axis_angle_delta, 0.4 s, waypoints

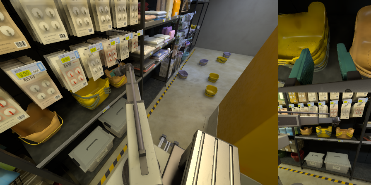R 666 -486 1172, 86 29 -42, 30 -95 -5, 42. Base. Head -57 41. Camera 0 99 1668, 41 -64 -65, -84 -54 0

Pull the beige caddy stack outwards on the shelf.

position: 0.0 0.0 -3.7
